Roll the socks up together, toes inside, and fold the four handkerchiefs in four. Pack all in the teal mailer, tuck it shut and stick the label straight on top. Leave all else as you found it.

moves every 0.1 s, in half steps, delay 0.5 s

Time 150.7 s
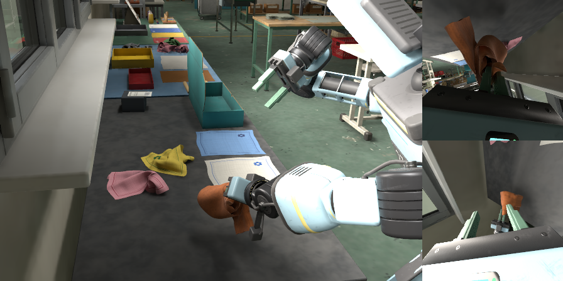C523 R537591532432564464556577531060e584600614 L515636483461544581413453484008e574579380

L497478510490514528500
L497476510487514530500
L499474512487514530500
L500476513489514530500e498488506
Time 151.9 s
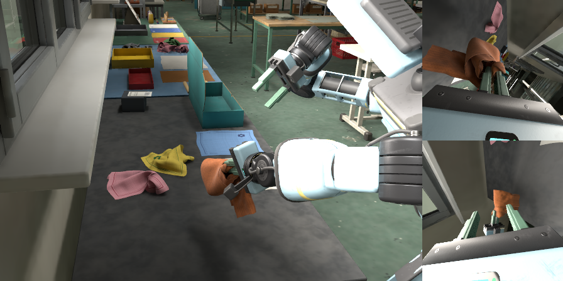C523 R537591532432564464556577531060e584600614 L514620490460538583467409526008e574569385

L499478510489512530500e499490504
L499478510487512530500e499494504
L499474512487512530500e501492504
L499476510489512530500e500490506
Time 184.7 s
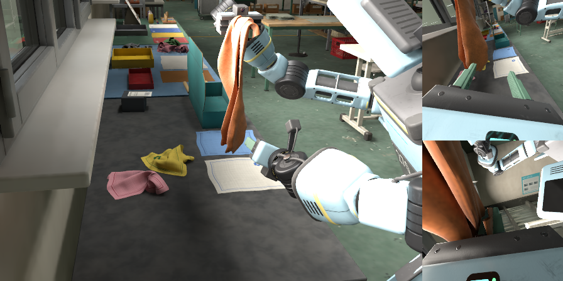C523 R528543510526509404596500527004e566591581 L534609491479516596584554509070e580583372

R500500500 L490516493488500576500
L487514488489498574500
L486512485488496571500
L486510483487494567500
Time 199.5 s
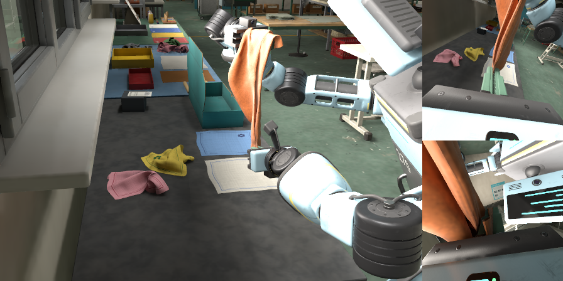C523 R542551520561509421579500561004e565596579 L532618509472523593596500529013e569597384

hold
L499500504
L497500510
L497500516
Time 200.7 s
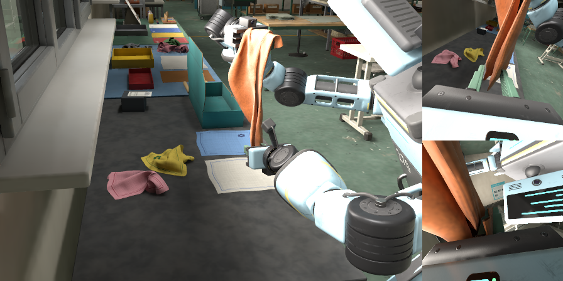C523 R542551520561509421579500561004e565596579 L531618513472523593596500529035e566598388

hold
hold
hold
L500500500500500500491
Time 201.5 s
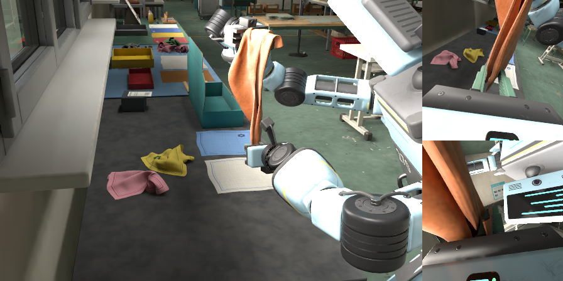C523 R542551520561509421579500561004e565596579 L531618514472523593596500529026e566598389

hold
hold
hold
L500500500500500500491
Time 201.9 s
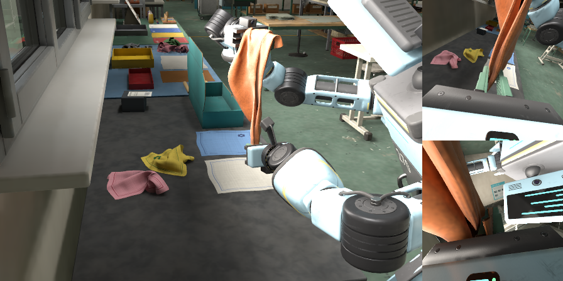C523 R542551520561509421579500561004e565596579 L531618514472523593596500529017e566598389

hold
hold
hold
hold
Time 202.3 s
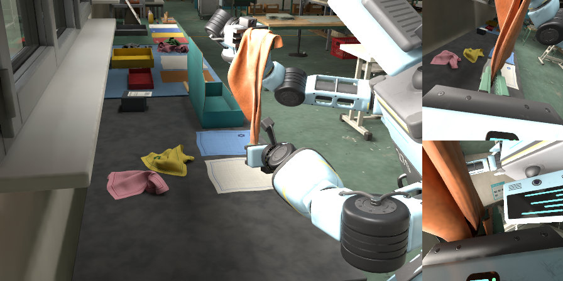C523 R542551520561509421579500561004e565596579 L531618514472523593596500529009e566598389

hold
hold
hold
hold
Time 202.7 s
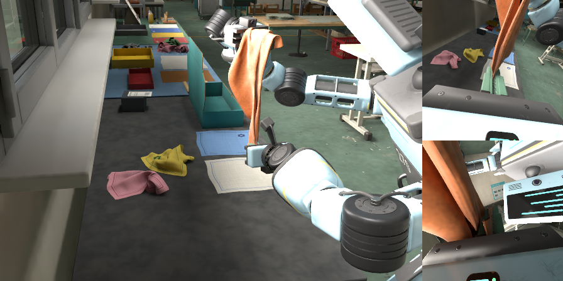C523 R542551520561509421579500561004e565596579 L531618514472523593596500529004e566598389

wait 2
R525510499502504501500 L498492499
R551524498504508501500e519550556 L495482496502500501500
R558534500501510502500e522556561 L496478499
R554538501501510502500 L498480499502500501500
R549542498504510501500 L496478499504500501500
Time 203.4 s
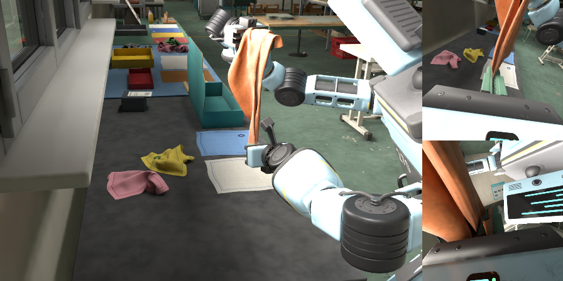C523 R542551520561509421579500561004e565596579 L531618514472523593596500529004e566598389

R542550498504510501500 L495480496
R536554498504510501500 L495480496504502501500
R534558497503512503500 L496480499
R530562496503512503500 L496480499501500502500
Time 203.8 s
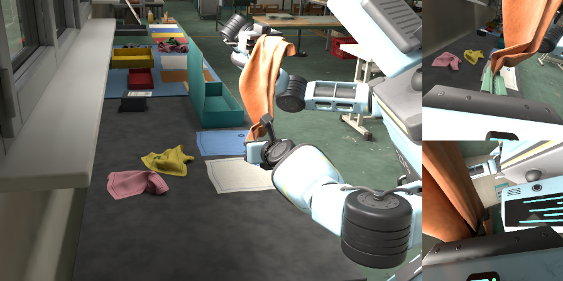C523 R552557519556511418583500556004e568604588 L530615514472522593596500529004e566596388

R526566497503510503500 L496480499501500502500
R520570497504510501500 L496480499504500501500
R516572496504510501500 L496480499
R510574495503510503500 L496480499502502501500
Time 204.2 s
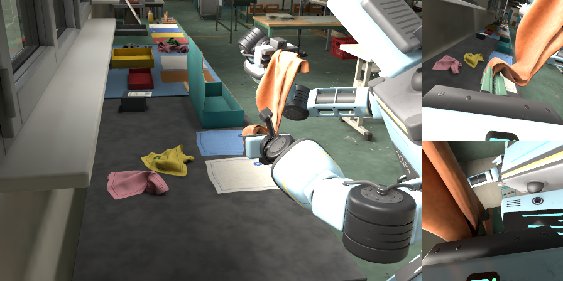C523 R561568518548514414587499549004e575615597 L529610513472519594596499529004e566593388

R506574495503512503500 L496480499502502501500
R502576494504512501500 L496480499504500501500
R498578493504510501500 L496480499
R493578494504506501500 L497480497502500501500
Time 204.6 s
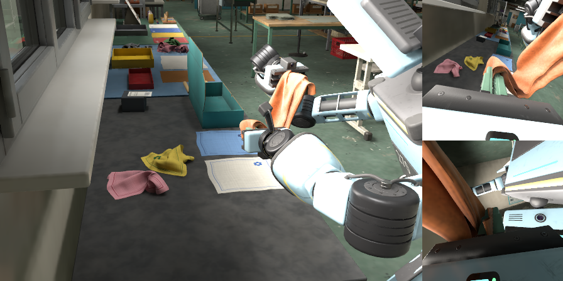C523 R566583517541517410591499541004e583625605 L528606513472517594596500529004e566590388

R492576493 L496478499502502501500
R486576492 L496480499504502501500
R481576492 L496480499
R478576491 L497480497502500501500
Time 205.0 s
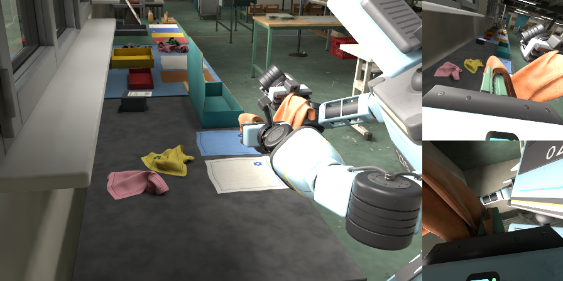C523 R567601516532520407594500533004e594635610 L527601513472515595596500528004e567587388

R474572490 L496478499502500501500
R468570489 L496480499502500501500
R464568489 L496480499504500501500
R457564490 L496480499
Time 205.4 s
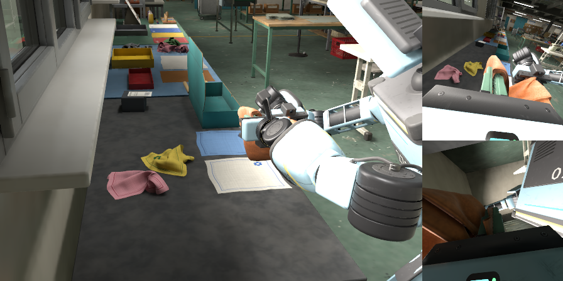C523 R565616514531521407595500532004e598641610 L527597512473513595596500527004e567583388

R453560488 L495480496502502501500
R450556485 L497478497502502501500
R452550486 L496482499504500501500
R467530490 L498490499
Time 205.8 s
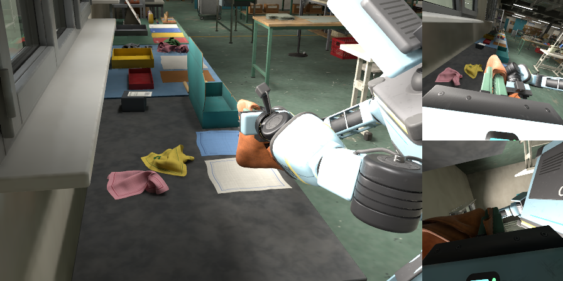C523 R557633512532520407595500532004e599648605 L526592512473511596596500527004e568580388

hold
hold
R501500502
hold
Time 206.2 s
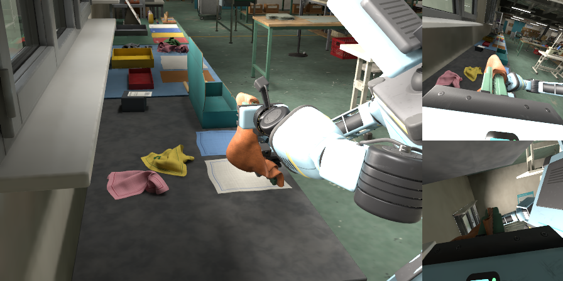C523 R548644510532520407595500532004e596650599 L525588511473509596596500527004e569576388

hold
hold
R500500500500500500510
R500500500500500500509
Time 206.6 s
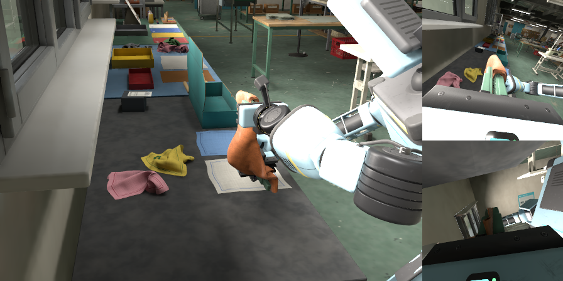C523 R545646509531521407595500532004e594650596 L525587511473508596596500527004e569577388

hold
hold
R500500500500500500513
hold
hold
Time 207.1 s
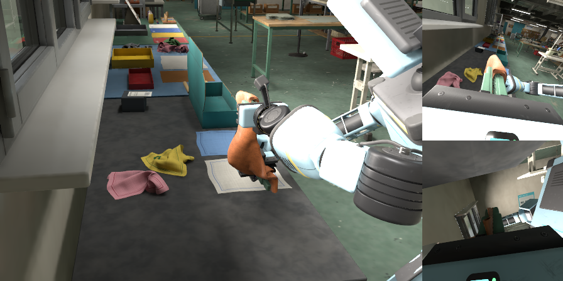C523 R545647509531521407595500532006e594650596 L525587511473508596596500527004e569577388

hold
R500500500500500500514
hold
hold
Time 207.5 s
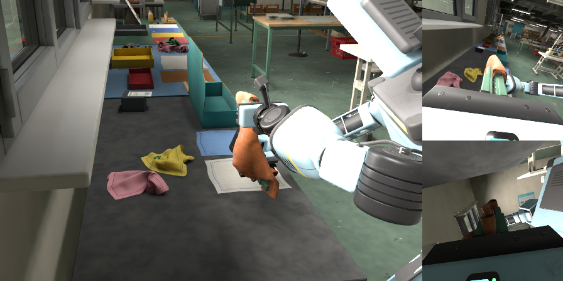C523 R545647509531521407595500532016e594650596 L525587511473508596596500527004e569577388

R497496518
R496494541
R494492555
R494492557
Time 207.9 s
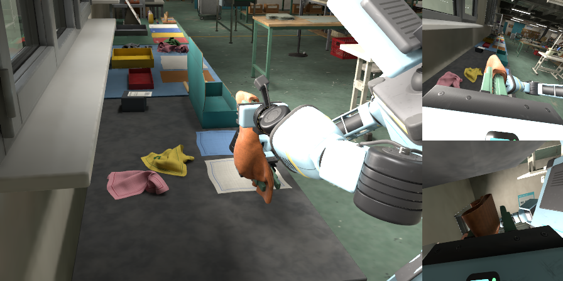C523 R545647509531521407595500532040e594650596 L525587511473508596596500527004e569577388

R494492555
R495492553
R495492553
R494490555
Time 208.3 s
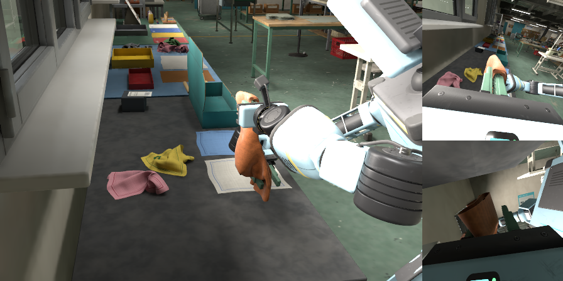C523 R545646513531521407595500532040e595650598 L525587511473508596596500527004e569577388

R499480539506504508500
R504466522515508519500
R507456510518510524500
R508456509519512522500
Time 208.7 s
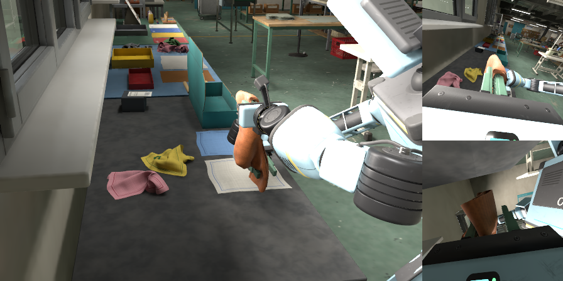C523 R544644525531521407595500532040e597647603 L525587511473508596596500527004e569577388

R507458510519512522500
R505454512518510524500
R505454512518510524500
R505454510518510524500
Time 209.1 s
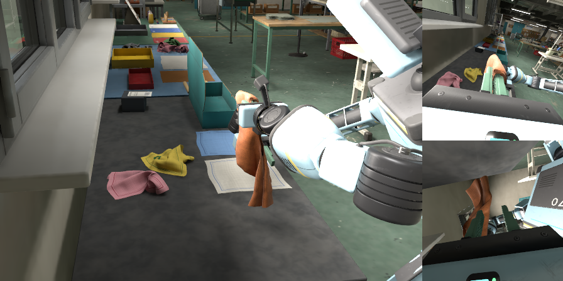C523 R544640534527527408596505529040e599643609 L525587511473508596596500527004e569577388

R507454510520510523500
R507454512520510523500
R505454512518510524500
R505452512518510524500
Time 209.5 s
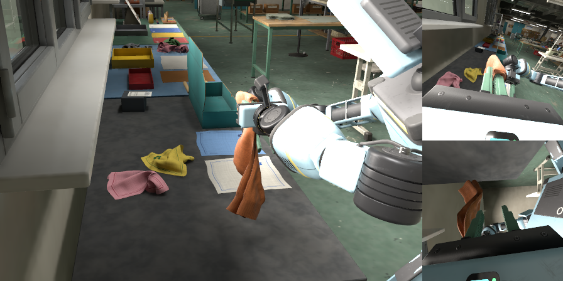C523 R545630536513544411596518523040e601636616 L525587511473508596596500527004e569577388

R505452512518512524500
R505452512519512522505
R504452501519510522500
R500450487519508522510
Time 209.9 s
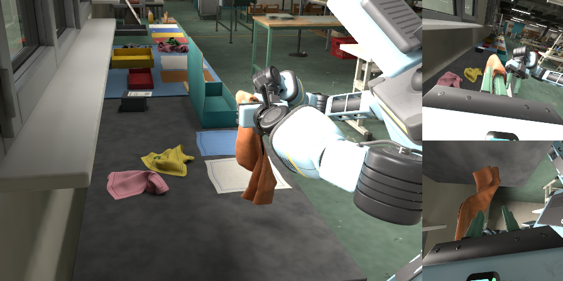C523 R547619539495559419592533519040e602626622 L525587511473508596596500527004e569577388

R495448480517510522500
R494446479517510522504
R495446480519510522500
R495446480519510522506
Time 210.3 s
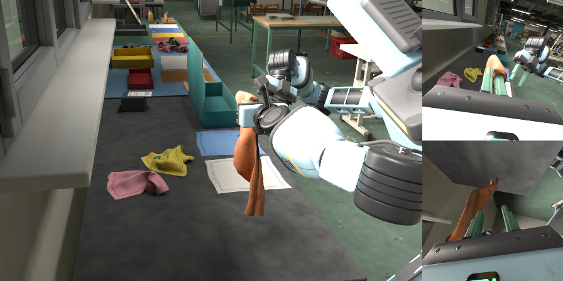C523 R548610541479566428587546517040e602620625 L525587511473508596596500527004e569577388

R495446480519510522500
R495446480519510522505
R495446480518510524500
R497444480518510524505
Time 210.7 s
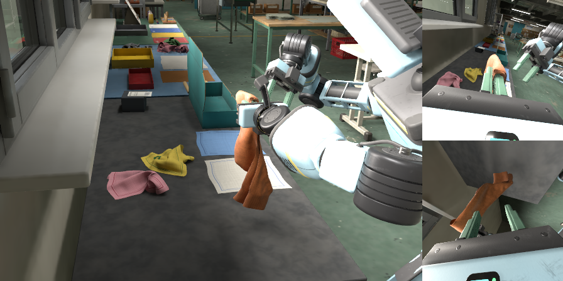C523 R547599538463570440580557518054e594611622 L525587511473508596596500527004e569577388

R497444482519510522500
R495446482517508522500
R498464487511506514500
hold
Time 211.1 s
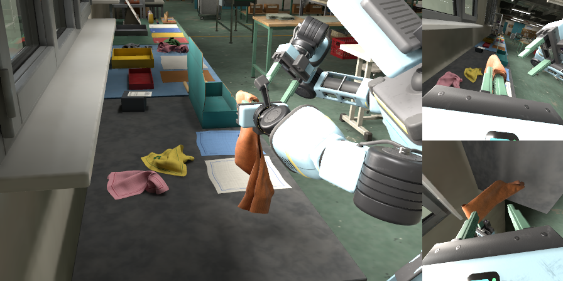C523 R546587533447570453571567521065e586600615 L525587511473508596596500527004e569577388

R500498500
hold
hold
hold
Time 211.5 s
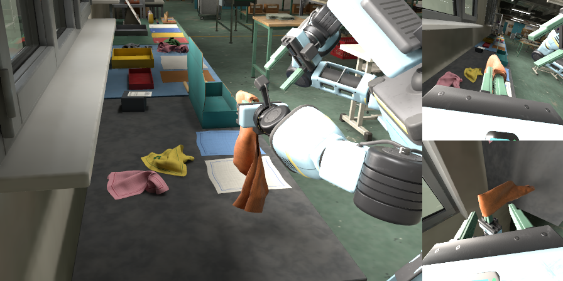C523 R545574529431565467559576526070e579586607 L525587511473508596596500527004e569577388

hold
hold
hold
hold
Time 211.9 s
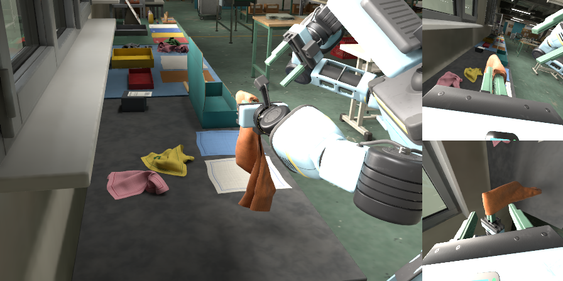C523 R545574529430565469559576526070e579585606 L525587511473508596596500527004e569577388

hold
hold
hold
hold
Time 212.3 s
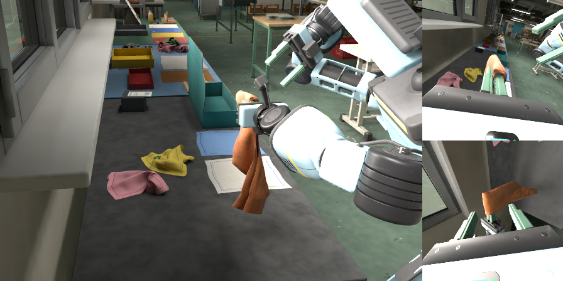C523 R545574529430565469559576526070e579585606 L525587511473508596596500527004e569577388

L503500503501502498500
L510500507506506493500
L519500512512510487500
L525498514517512478500e494508507
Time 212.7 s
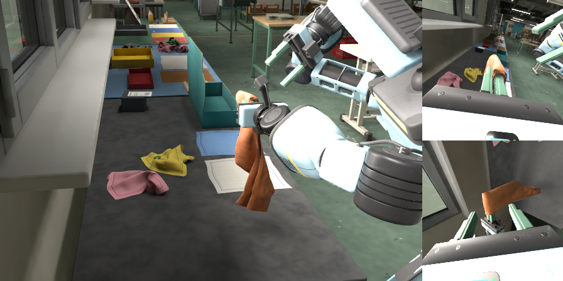C523 R545574529430565468559576526070e579585607 L525587511473508596596500527004e569577388

L527494514520514473500e495496509
L525490514522514467500e497486512
L519486512526514460500e497476516
L510480509530512455500e496474520
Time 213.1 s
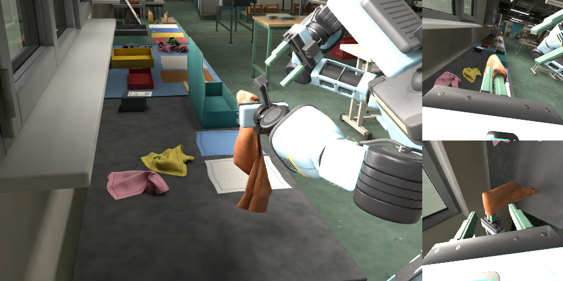C523 R545574529430565468559576526070e579585607 L526587512475507597597498525004e569577388

L499474504531508451500e498470520
L488472497530502448500e502462521
L478474491528498454500e503466520
L472478488524496461500e502476515
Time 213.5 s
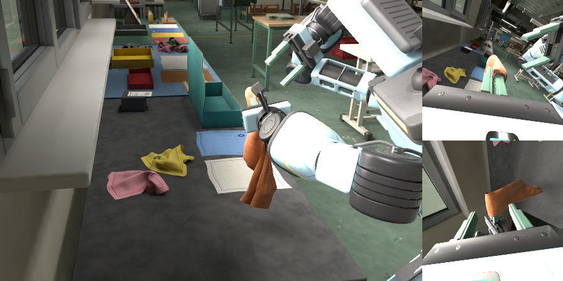C523 R545574529430564468559576526070e579585607 L531586515485497599596475514004e568577390

L470484487519494470500e503480511
L475488486514492479500e504484507
L486492492508494488500e503490505
L495498496e501494502
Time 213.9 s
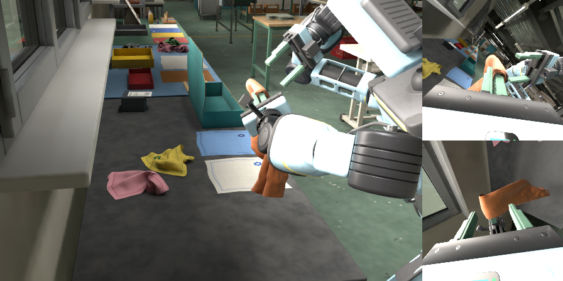C523 R545574529430565469559576526070e579585607 L532581516486480597581441499004e567570395

L498500499501500498500
hold
hold
hold
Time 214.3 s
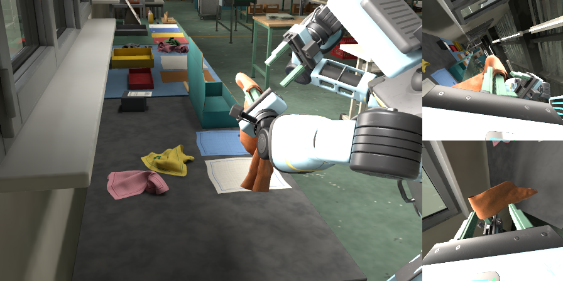C523 R545574529430565469559576526070e579585607 L526577513477470592565425492004e568565397

hold
hold
hold
hold
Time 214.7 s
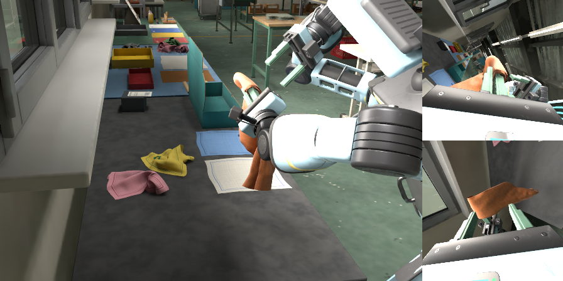C523 R545574529430565468559576526070e579585607 L525577512475469592563423491004e568564398

hold
hold
hold
hold
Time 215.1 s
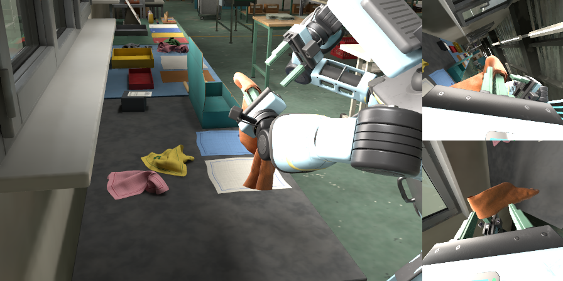C523 R545574529430565468559576526070e579585607 L525577512475469592563423491004e568564398

hold
hold
hold
hold
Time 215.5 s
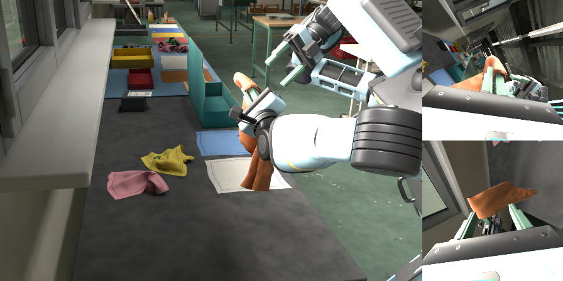C523 R545574529430565468559576526070e579585607 L525577512475469592563423491004e568564397

hold
hold
hold
hold
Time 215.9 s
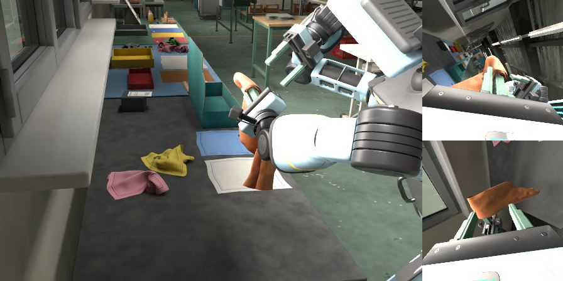C523 R545574529430565468559576526070e579585607 L525577512475469592563423491004e568564397

hold
hold
hold
hold
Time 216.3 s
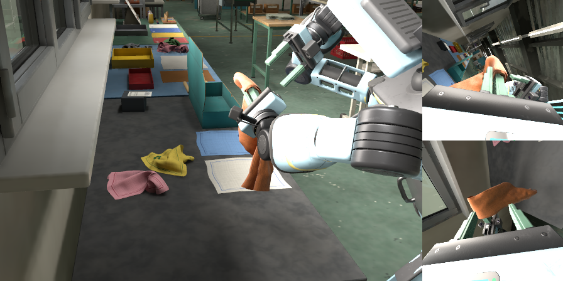C523 R545574529430565468559576526070e579585607 L525577512475469592563423491004e568564397

hold
hold
hold
hold
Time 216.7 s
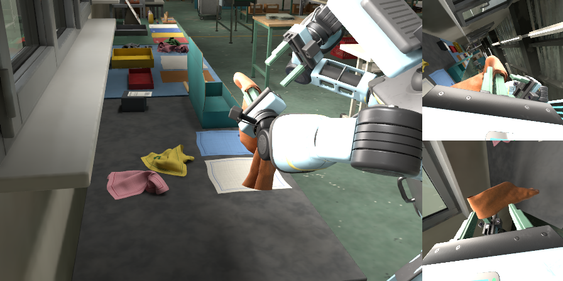C523 R545574529430565468559576526070e579585607 L525577512475469592563423491004e568564397

hold
hold
hold
hold
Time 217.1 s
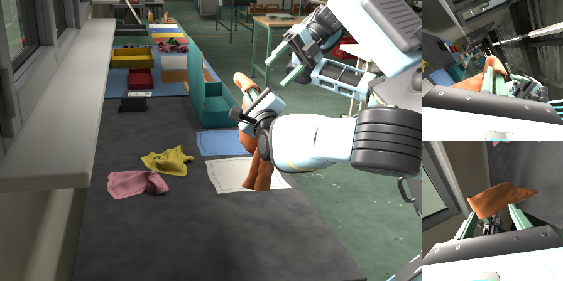C523 R545574529430565468559576526070e579585607 L525577512475469592563423491004e568564397

L500500500507508477500e496524486
L500500500514516452500
L498500499514518444500
L500500500514518446500
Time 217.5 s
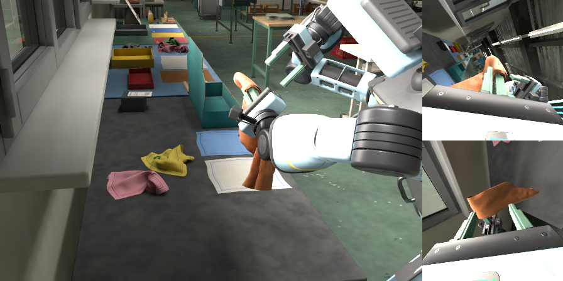C523 R545574529430565468559576526070e579585607 L525577512475469592563423491004e568564397

L500500500516518444500
L500500500516518444500
L500498500516518444500e499508496
L500500500514520444500
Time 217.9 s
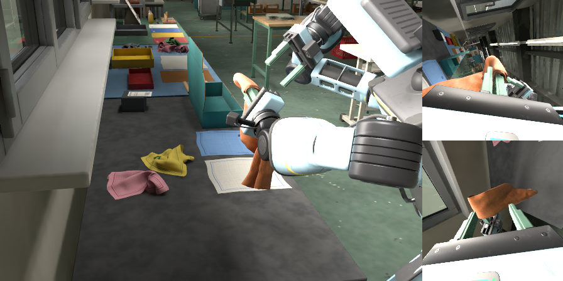C523 R545574529430565468559576526070e579585607 L525577512475469592544412482004e567568396

L500500500514520444500
L500500500516518444500
L500502500516518446500e499508498
L500500500514518446500
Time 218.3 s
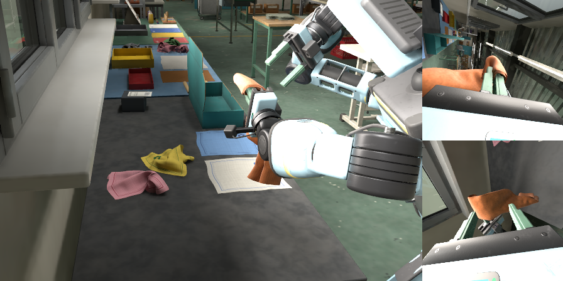C523 R545574529430565468559576526070e579585607 L525576512474469592496406467004e567572394

L500498500514518444500
L500500500516518444500
L500502500516518444500e499508498
L500500500516518444500
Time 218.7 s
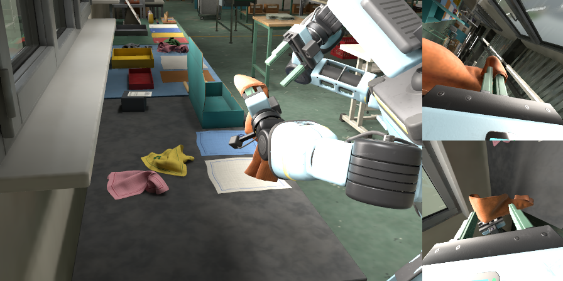C523 R545574529430565468559576526070e579585607 L525577513475469592458418461004e566575393

L502498501516520444500
L500500500514520444500
L498500499514518444500e501504496
Re503496503 L498500499516518444500
